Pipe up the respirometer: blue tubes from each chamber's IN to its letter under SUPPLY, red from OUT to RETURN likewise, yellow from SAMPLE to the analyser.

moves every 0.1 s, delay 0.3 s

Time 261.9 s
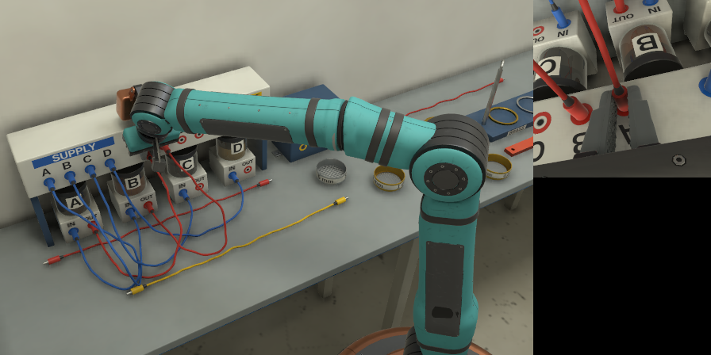C542 R430716508474586543413499451021

R512487479
R518482471500501500500
R522479467500502500500
R528478467500505500500
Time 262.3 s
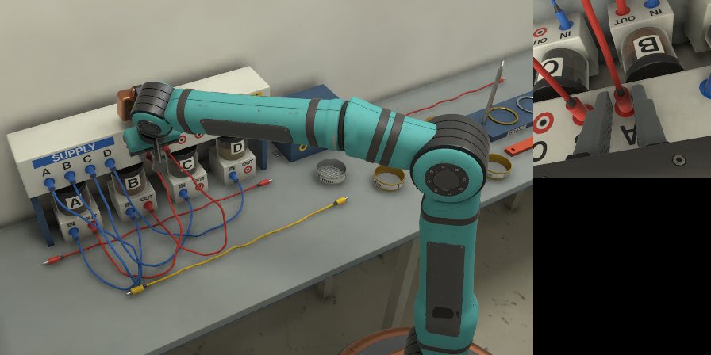C542 R430715507475587543413500451020

R534477469499508501500
R544476474499514502500
R551477480499518503500
R555480490499521503500
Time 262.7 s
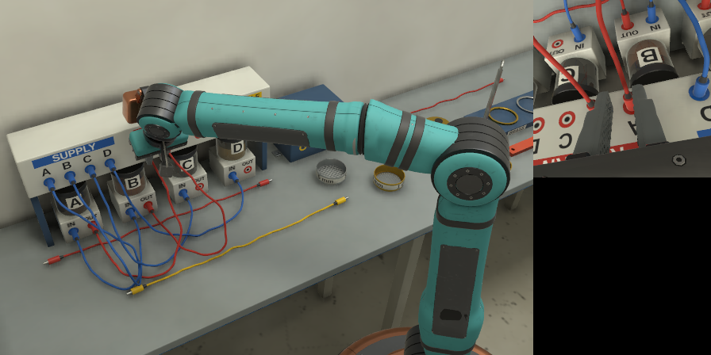C542 R437709497476586544412500453020

R556484499499522503500
R555489511499523503500
R554494520499523503500
R549503528500523503500
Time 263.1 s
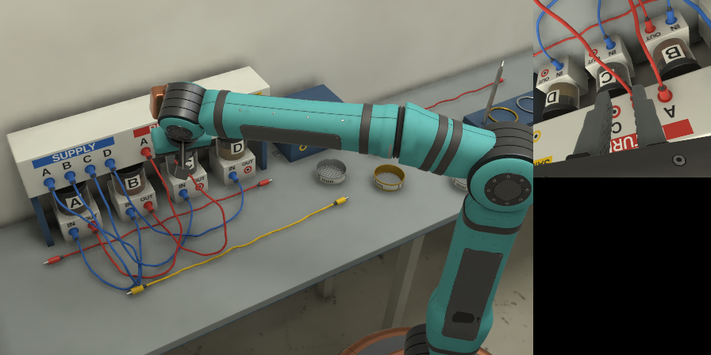C542 R453702490482586547405496470020

R543513532500523502500
R536524533500523502500
R530532532501523503500
R525539531501523503500
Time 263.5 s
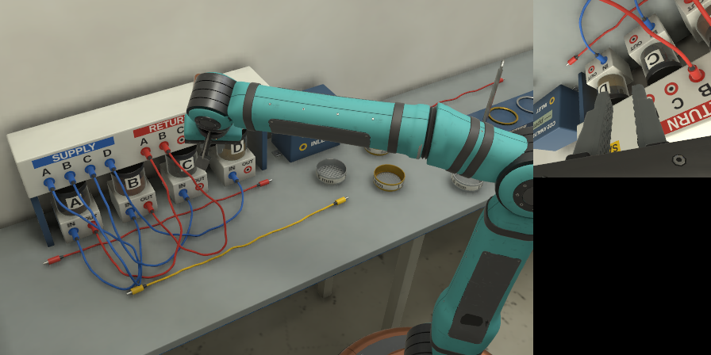C542 R471700496491586550400492496020

R521543531501523503500
R518547531501523502500
R515550530502523503500
R514552529502523503500
